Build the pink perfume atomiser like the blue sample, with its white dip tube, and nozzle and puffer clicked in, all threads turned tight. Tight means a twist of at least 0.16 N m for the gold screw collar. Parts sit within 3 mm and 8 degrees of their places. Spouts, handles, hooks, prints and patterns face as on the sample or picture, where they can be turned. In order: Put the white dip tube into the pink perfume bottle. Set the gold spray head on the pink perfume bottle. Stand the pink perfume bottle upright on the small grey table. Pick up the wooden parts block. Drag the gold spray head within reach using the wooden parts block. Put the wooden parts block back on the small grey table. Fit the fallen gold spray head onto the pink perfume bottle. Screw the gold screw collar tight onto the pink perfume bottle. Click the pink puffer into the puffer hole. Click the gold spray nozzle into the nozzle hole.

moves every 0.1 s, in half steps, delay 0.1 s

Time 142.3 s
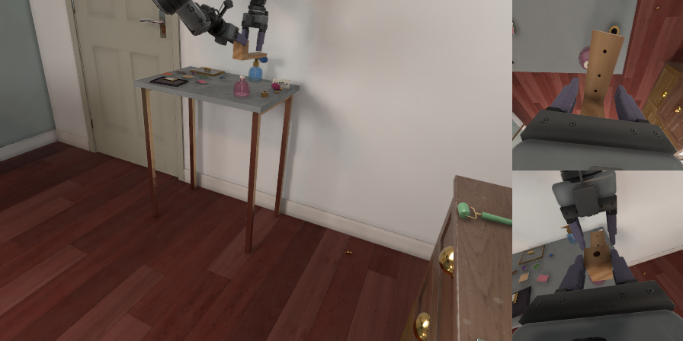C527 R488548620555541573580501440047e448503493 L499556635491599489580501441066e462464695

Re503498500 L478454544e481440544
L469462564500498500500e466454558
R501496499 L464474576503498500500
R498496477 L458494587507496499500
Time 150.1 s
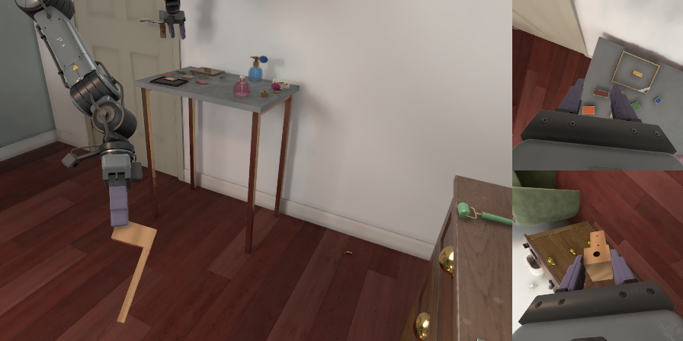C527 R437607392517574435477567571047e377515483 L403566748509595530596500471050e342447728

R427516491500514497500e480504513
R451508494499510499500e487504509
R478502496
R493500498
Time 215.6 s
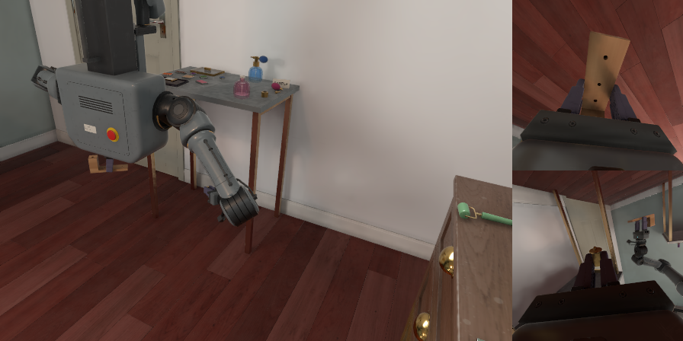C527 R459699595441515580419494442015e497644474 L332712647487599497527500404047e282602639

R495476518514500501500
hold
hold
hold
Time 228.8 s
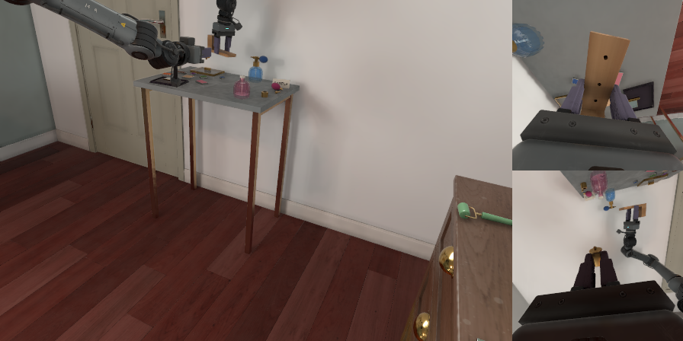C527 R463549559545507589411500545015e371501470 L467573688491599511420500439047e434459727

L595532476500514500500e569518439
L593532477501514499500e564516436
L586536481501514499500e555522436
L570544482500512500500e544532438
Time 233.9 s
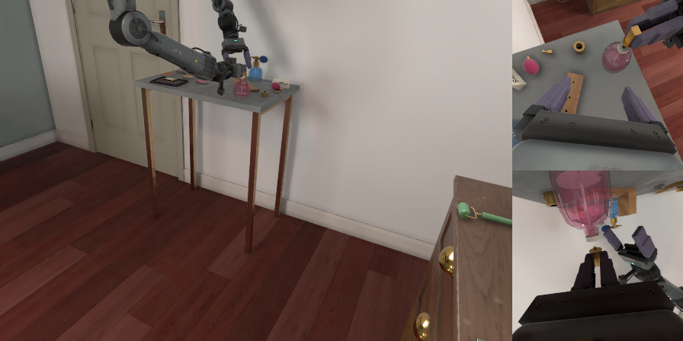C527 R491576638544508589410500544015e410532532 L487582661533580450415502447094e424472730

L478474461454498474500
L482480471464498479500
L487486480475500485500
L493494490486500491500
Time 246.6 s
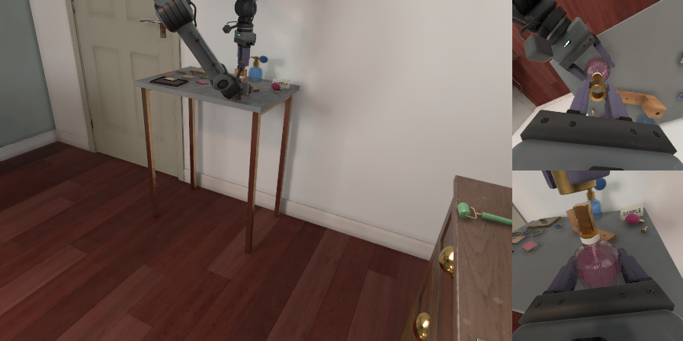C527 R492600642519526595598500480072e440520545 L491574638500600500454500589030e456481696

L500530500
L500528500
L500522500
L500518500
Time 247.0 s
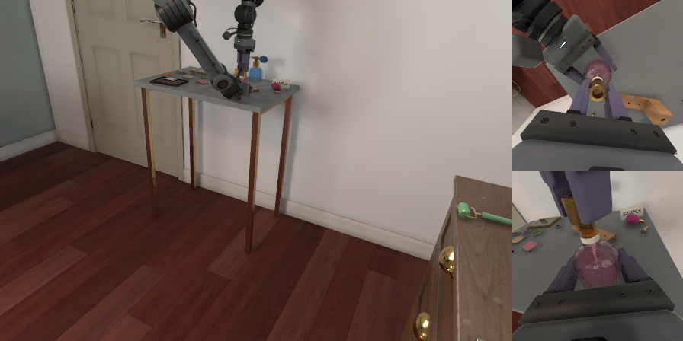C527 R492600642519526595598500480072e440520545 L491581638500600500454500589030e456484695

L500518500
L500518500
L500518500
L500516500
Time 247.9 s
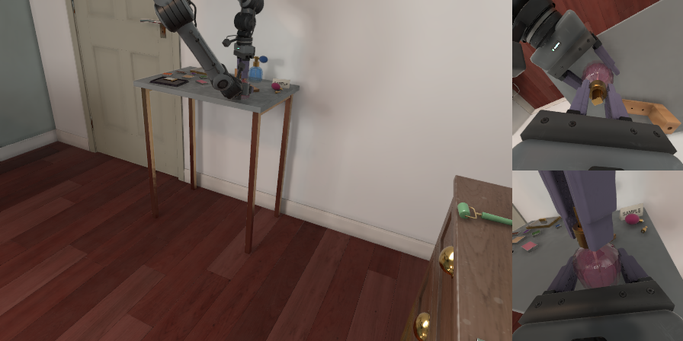C527 R493600642519526595598500480072e440519545 L492587637500600500454500589030e455487693

hold
hold
L500504500501526499500
L500502500500556500500e511484498
L500502500500580500500
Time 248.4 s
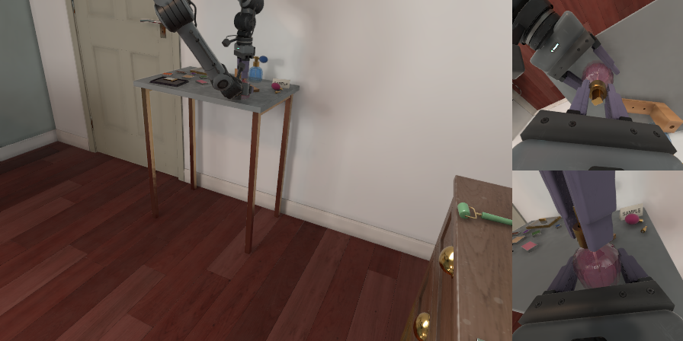C527 R493600642520526595598500480072e440520544 L492587637500600500461500592030e455486693

L500502500501596499500
L500502500500602500500e516474494
L500502500500604500500
L500502500500604500500
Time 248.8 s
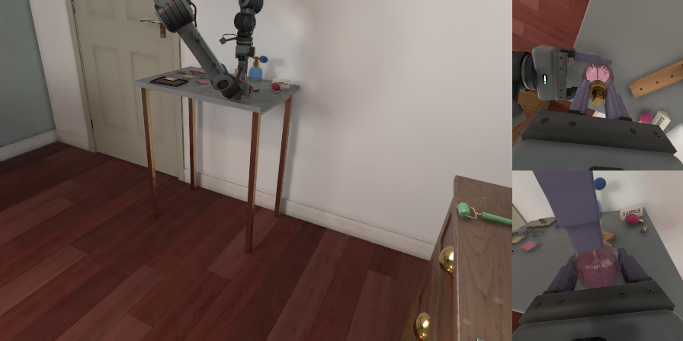C527 R493600642520526595598500480072e440520544 L492587637500600500538500593030e459480692

L500502500500604500500e516472491
L500502500500604500500
L500502500500604500500
L500502500499604499500e516470488
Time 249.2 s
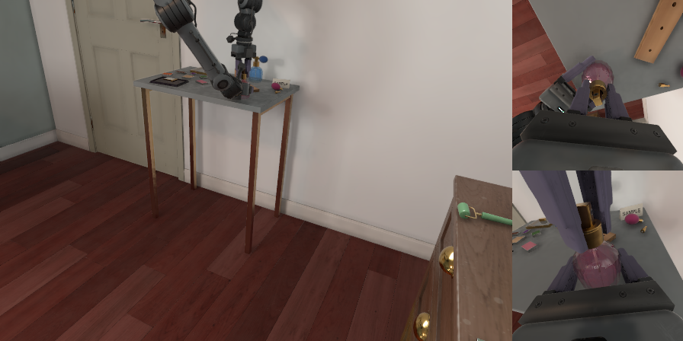C527 R493600642520526595598500480072e440520544 L492587638500600500588500547030e462476690

L500502500500604500500
L500502500500604500500
L500502500500604500500
L500502500500604500500e508488490
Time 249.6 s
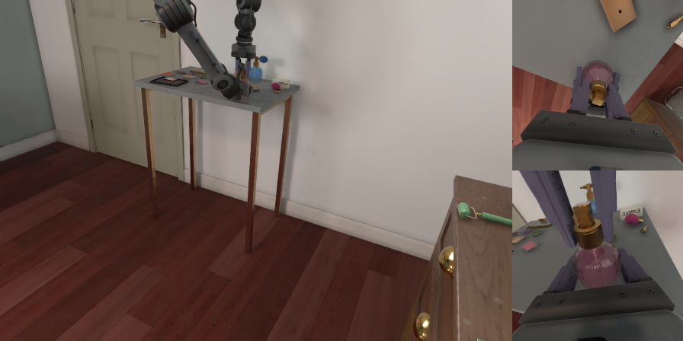C527 R493600642520526595598500480072e440520544 L492587638500600500595500469030e465469687

L500502500500604500500e500500500
L500502500500602500500e497506503
L500502500500602500500
L500502500500604500500e500496500
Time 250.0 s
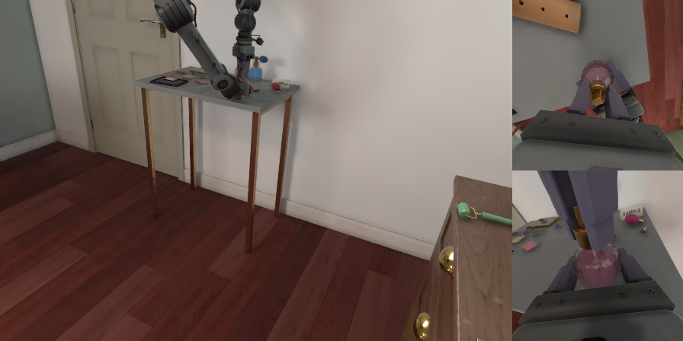C527 R492600642520526595598500480072e441520544 L492587637500600500544500410030e466468686

L500502500500604500500e497508503
L500504500500604500500e499502501
L500504500500604500500e502500496
L500504500500604500500e499504501
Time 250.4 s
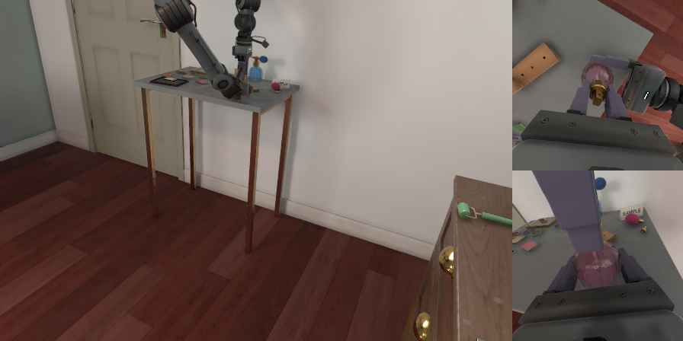C527 R492600642520526595598500480072e440520544 L492587637500600500458500409030e466468686

L500504500500604500500e500500500
L500504500500602500500e499500501
L500504500500604500500e497504503
L500504500500604500500e499504501
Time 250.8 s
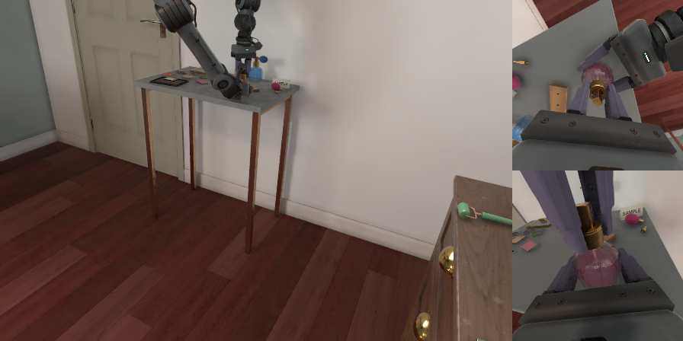C527 R492600642520526595598500480072e440520544 L492587637500600500406500467030e466468686

L500504500500602500500e499502501
L500504500500602500500
L500504500500600500510
L500504500500582500500
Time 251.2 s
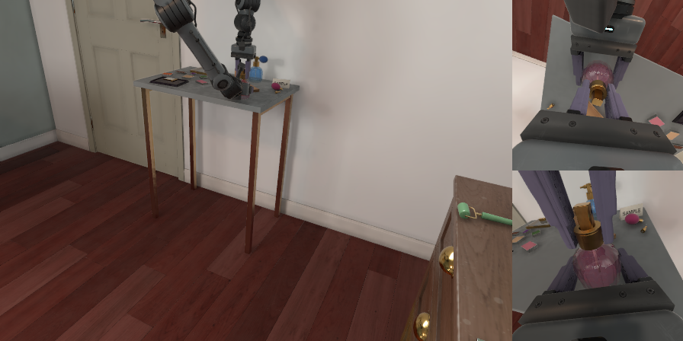C527 R493600642520526595598500480072e440519544 L492587637500600500406500535030e466467685

L500504500500558500500
L500504500500532500500
hold
L499502501
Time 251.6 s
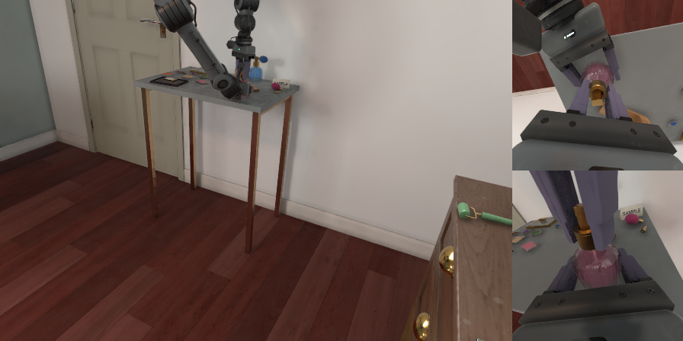C527 R492600642520526595598500480072e440520545 L492587637500600500432500573037e468463683

hold
hold
hold
L499498499500474500500
L499498499500444500500
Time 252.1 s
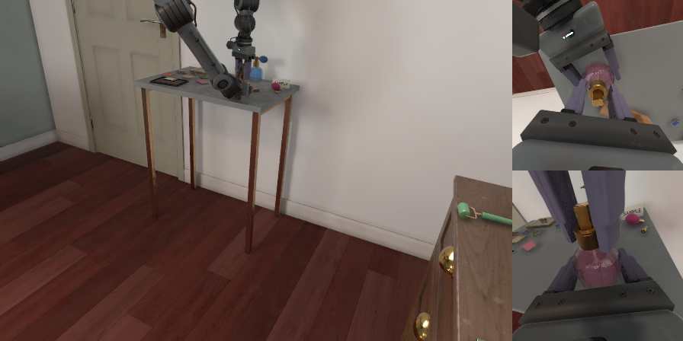C527 R492600642519526595598500480072e440520544 L492588638500600500432500574040e468463683

L500500500500420500500
L500500500500404500500
L500500500500398500500
L500500500500398500500
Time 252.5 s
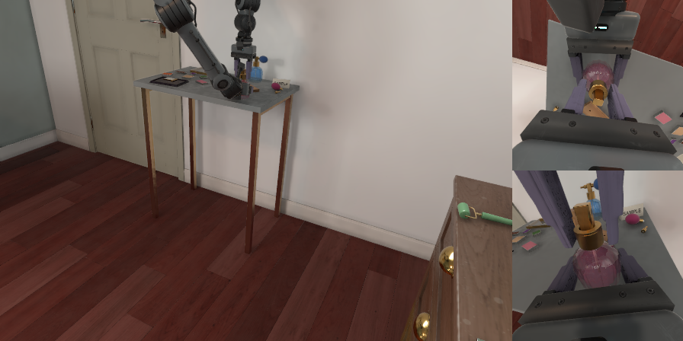C527 R492600642519526595598500480072e440520544 L492587637500600500403500525040e466468686

L500502500500398500500
L500502500500396500500
L500500500500396500500
L500500500500396500500
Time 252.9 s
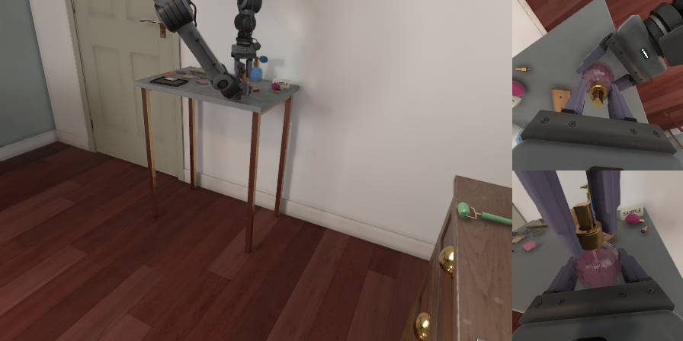C527 R492600642519526595598500480072e440520544 L492587637500600500414500448040e462475690

L500500500500398500500
L500500500500398500500
L500500500500396500500
L499502501500396500500e488520505
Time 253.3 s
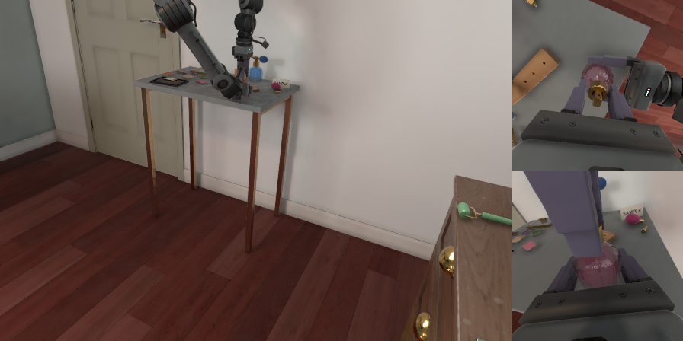C527 R492600642519526595598500480072e440520544 L492587637500600500477500403040e459481692

L499502501500398500500
L500500500500398500500
L500500500500396500500
L499500499500396500500
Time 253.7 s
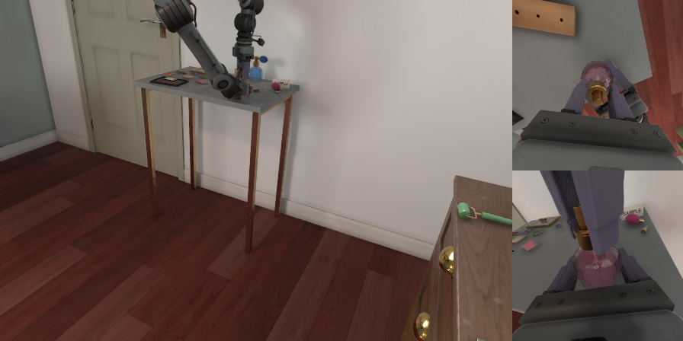C527 R492600642519526595598500480072e441520544 L492587638500600500553500415040e455486693

L499500499501396501500
L499500501501396501500
L500500500500396500500
L500502500500396500500
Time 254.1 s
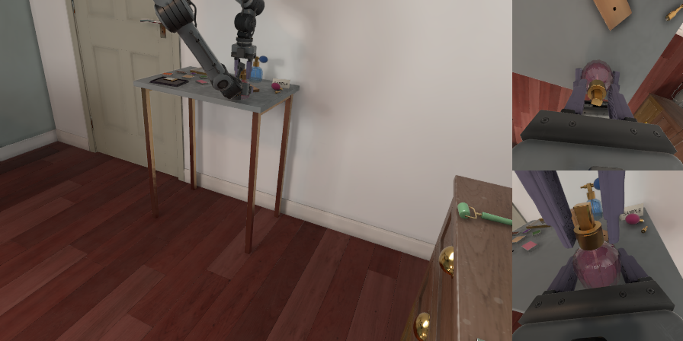C527 R492600642519526595598500480072e441520544 L492587638500600500598500480040e452492693

L500500500500398500500
L499500499500398500500e493510498
L497500500500398500500e500498500
L501500499500396500500e499500499
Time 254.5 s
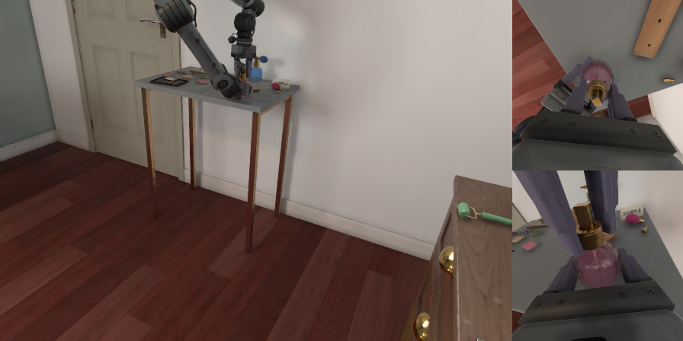C527 R492600642519526595598500480072e441520544 L491587638500600500583500556040e449496693

L500500500500396500500e501500499
L499500499500396500500e500502500
L500500500500396500500e501500499
L500500500500400500482
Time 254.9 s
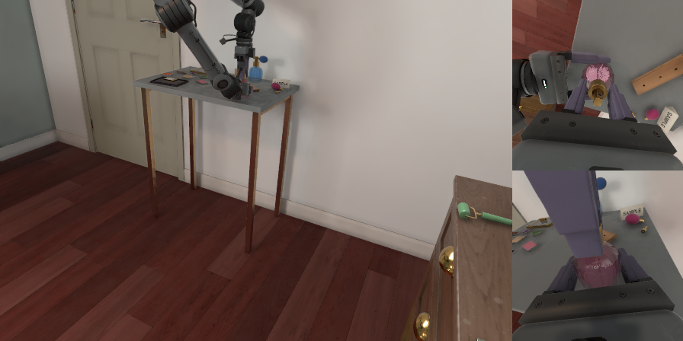C527 R492600642519526595598500480072e440520544 L492587637500600500518500598040e449496693

L500500500500418500500
L497502500500442500500
L500500500500470500500
hold
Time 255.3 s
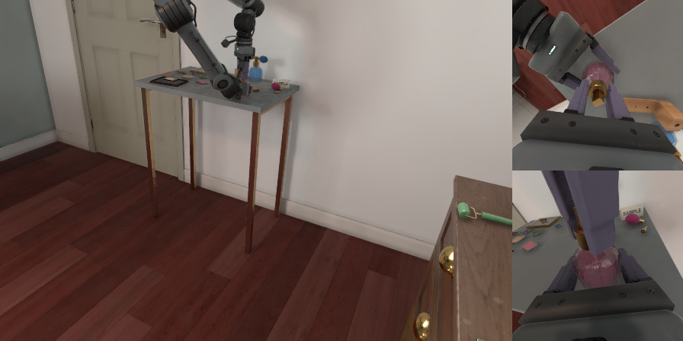C527 R492600642519526595598500480072e440520544 L491587638500600500457500590031e448498692

hold
L500500500500500500500
L500500500500500500490
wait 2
L500500500500526500500
L500500500500556500500e511484503
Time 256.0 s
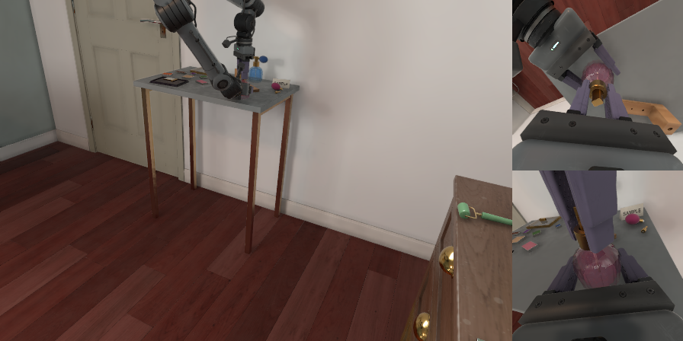C527 R492600642519526595598500480072e440520544 L491587638500600500461500592030e448498692

L500500500500580500500
L500500500500596500500
L500500500500602500500
L500500500500602500500
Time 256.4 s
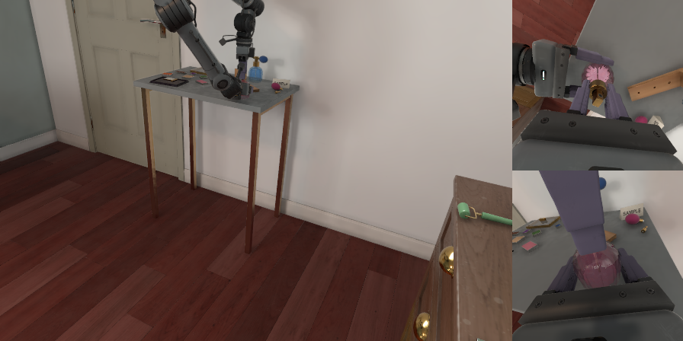C527 R492600642520526595598500480072e440520544 L491587638500600500529500596030e450494693

L500500500500602500500e517474501
L500500500500604500500
L501500501500604500500
L501500501500602500500
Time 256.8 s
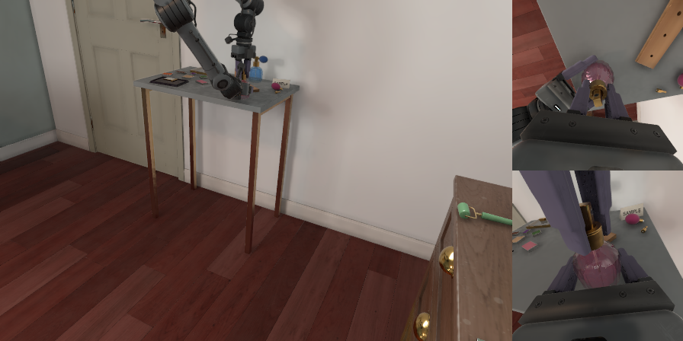C527 R492600642520526595598500480072e440519545 L491588638500600500589500547030e454488693

L501500501500604500500
L501500501500604500500e519472497
L501500501500604500500
L503500500500604500500
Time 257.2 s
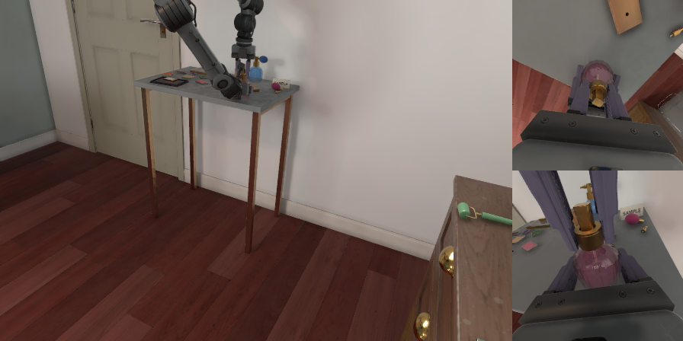C527 R492600642520526595598500480072e440519545 L492588638500600500598500479030e457484693

L503500500500602500500
L503500500499602499500
L501500499499604499500e517468492
L501500499500604500500
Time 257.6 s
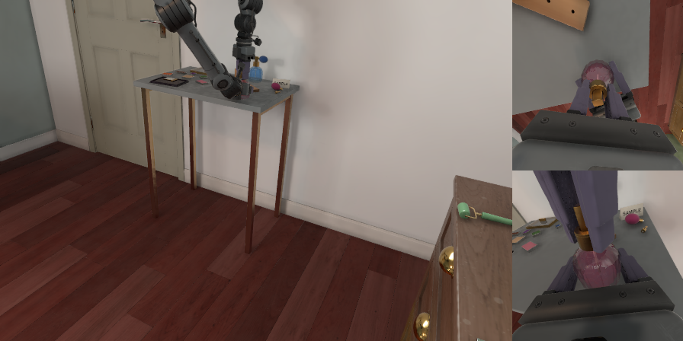C527 R492600642520526595598500480072e440520544 L491588638500600500553500415030e460479691

L501500499500602500500
L501500499499604499500
L501500499499604499500
L501500499500604500500
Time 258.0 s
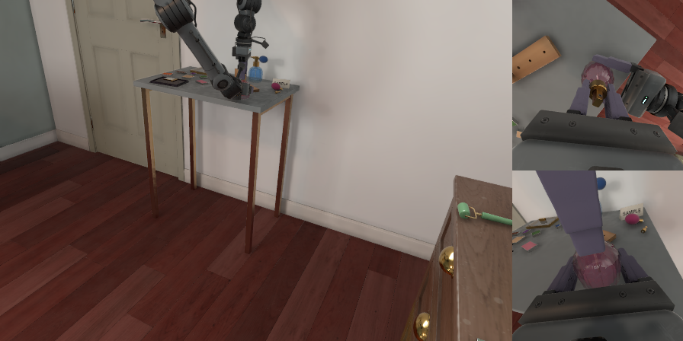C527 R492600642520526595598500480072e441520544 L491588638500600500476500403030e463473689

L501500499500604500500
L501500499500604500500e506488492
L501500499500602500500e500500500
L500500500500602500500e499502501
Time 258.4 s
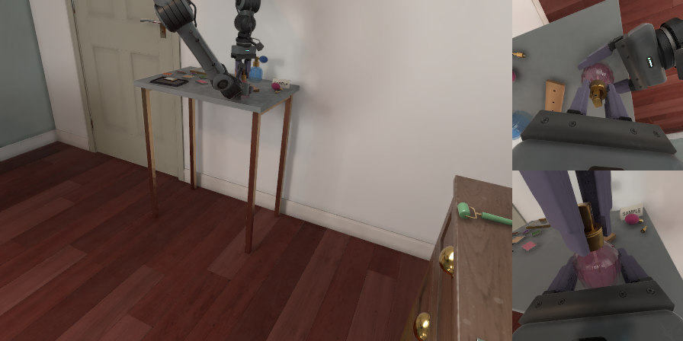C527 R492600642520526595598500480072e440520544 L492588637500600500414500449030e466468686

L500500500500604500500e500500500
L500500500500604500500e500498500
L500500500500604500500
L500500500500600500510
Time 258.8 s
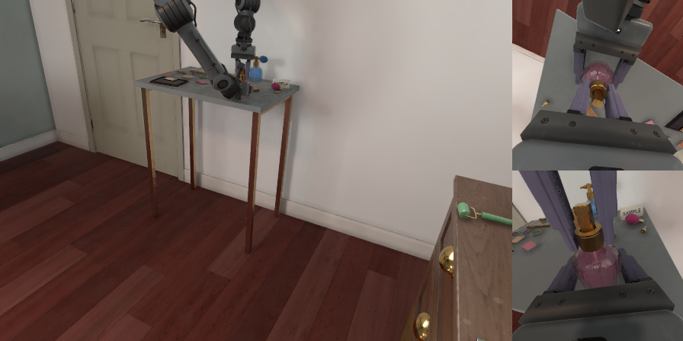C527 R492600642520526595598500480072e440520544 L492588637500600500403500526030e466469686

L500500500500580500500
L500500500500558500500
L500500500500532500500
hold
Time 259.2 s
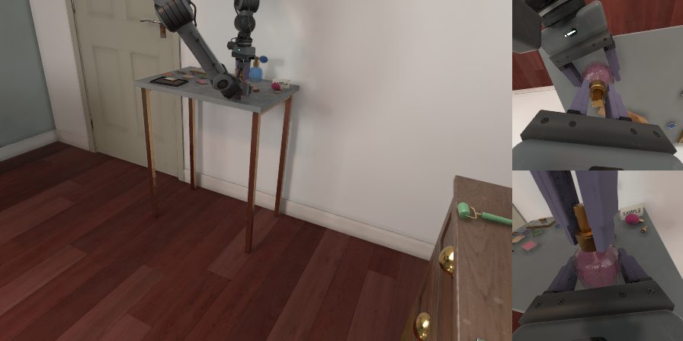C527 R492600642520526595598500480072e440519545 L492588637500600500431500572031e468464683

hold
hold
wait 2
L500502500500474500500
L500500500500444500500
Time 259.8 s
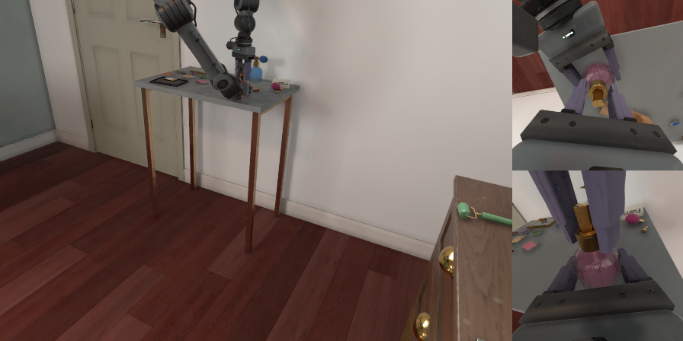C527 R492600642519526595598500480072e440519545 L492588637500600500432500574040e468464682

L500500500500418500500
L499500501500402500500
L499500501500396500500
L500500500500396500500
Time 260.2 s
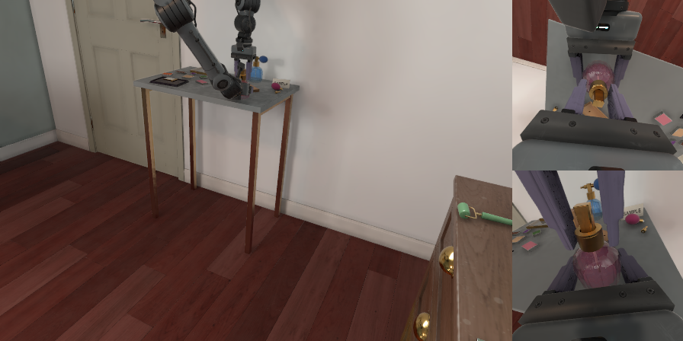C527 R492600642519526595598500480072e440519545 L492588637500600500403500524040e466469686

L500502500500394500500
L500502500500394500500
L500500500500396500500
L500500500500396500500
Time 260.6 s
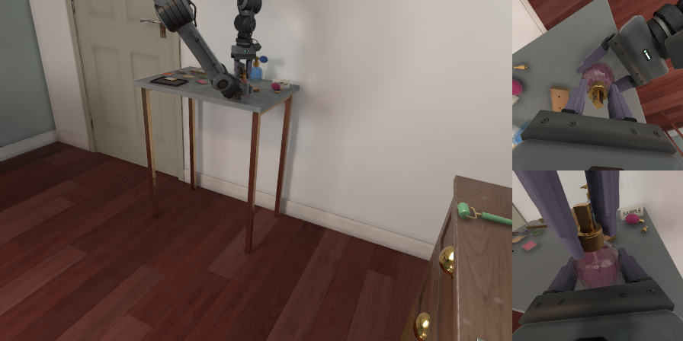C527 R492600642519526595598500480072e440519545 L492588637500600500416500446040e462476690

L500500500500394500500
L500500500500394500500
L500500500500394500500
L499500501500394500500e488520505
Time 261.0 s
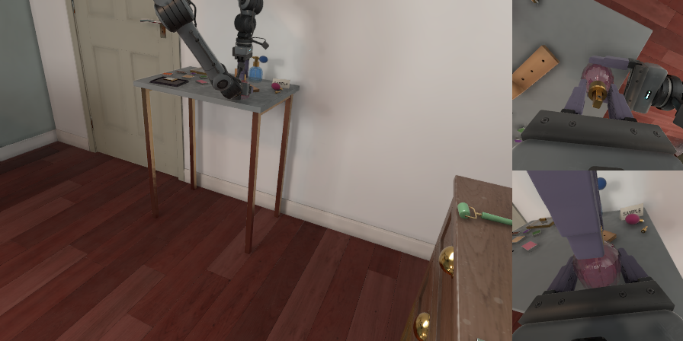C527 R492600642519526595598500480072e440519545 L492588637500600500481500402040e458482692

L499500501500396500500
L500500500500396500500
L500502500500394500500
L499502501500394500500
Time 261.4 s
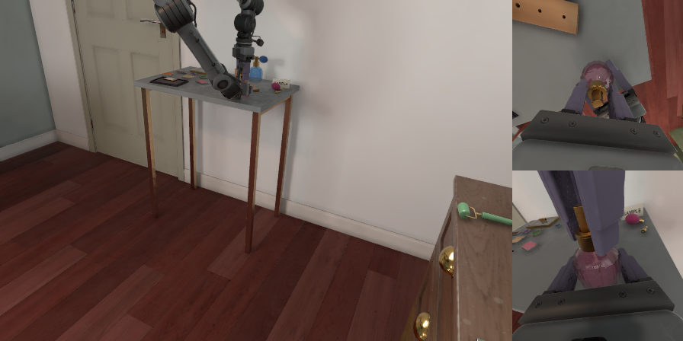C527 R492600642519526595598500480072e441520544 L492588637500600500559500419040e455487693

L499500501501396501500
L500500500501396501500
L500500497500394500500
L499500499500394500500
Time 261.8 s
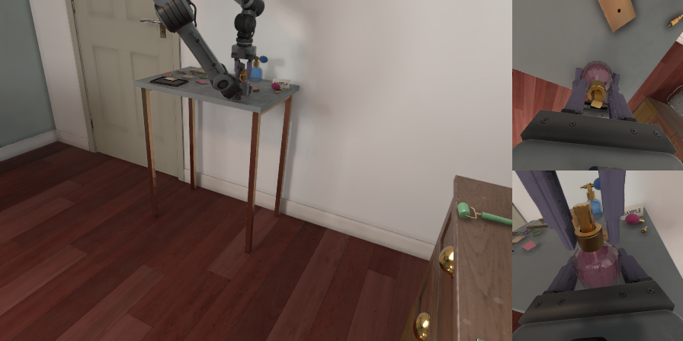C527 R492600642519526595598500480072e441520544 L492588638500600500599500487040e451493693

L499500501500394500500e487516498
L500500500500398500482
L499500501500418500500e499502499
L499502499500440500500
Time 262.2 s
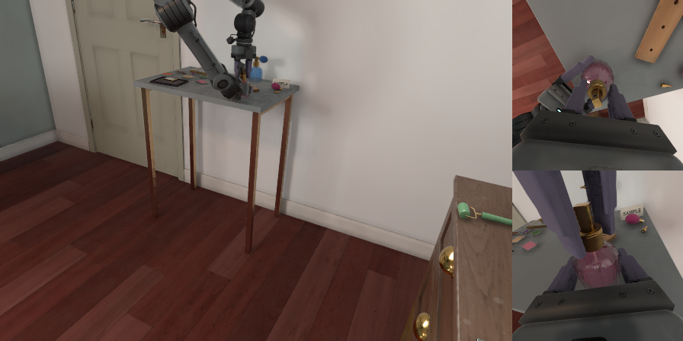C527 R492600642519526595598500480072e440519545 L492588638500600500578500562040e448497692

L503500500500468500500
hold
hold
hold
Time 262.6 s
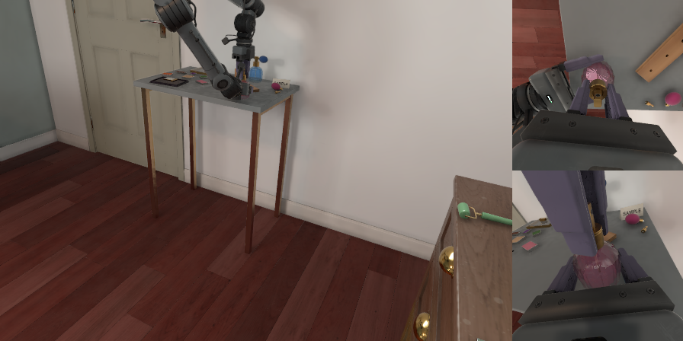C527 R492600642519526595598500480072e440519545 L492588637500600500558500582030e448497692

hold
L499502501500528500500
L499502501500556500500e511484503
L499502501500580500500
L500502503500598500500
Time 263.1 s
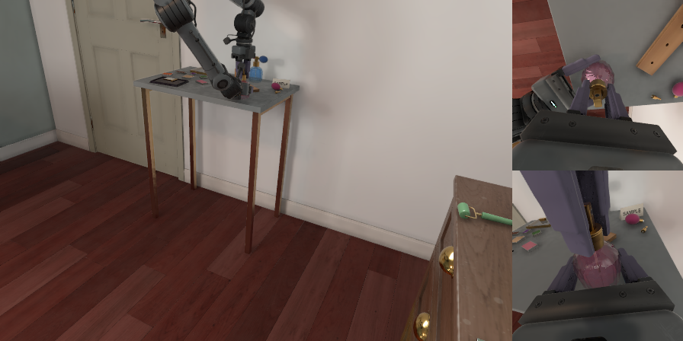C527 R492600642520526595598500480072e440519545 L492588637500600500573500568030e449495693

L500502503500604500500
L501502501501604499500
L501502501501606499500
L501502501500604500500e518474499
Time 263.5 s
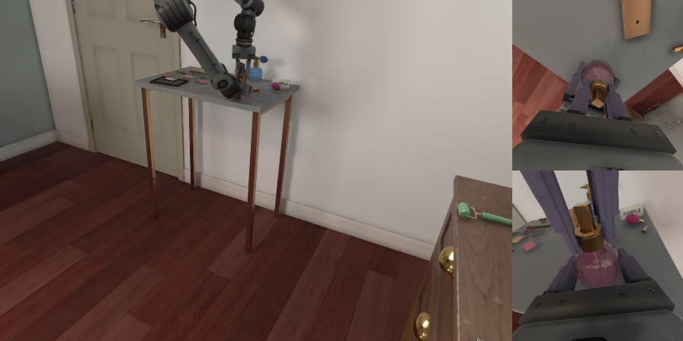C527 R492600642520526595598500480072e440519545 L491588637500600500600500497030e452491693

L501502501500592500500
L501502501501582499500
L503502500500578497500
L503502500500576500500
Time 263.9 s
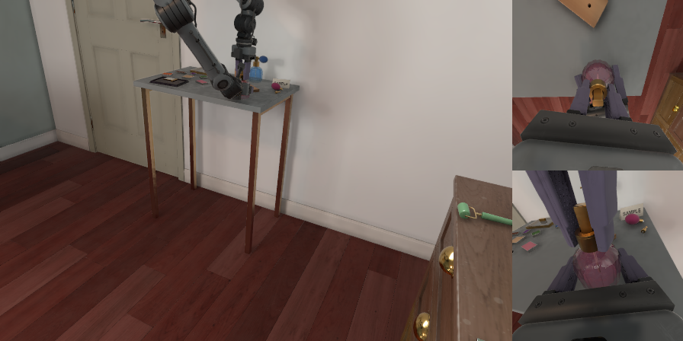C527 R492600642520526595598500480072e441520544 L491588637500600500574500432030e456486693

L503502500500576500500
L503502500499576499500
L503502500499576499500e514476495
L503502500500576500500
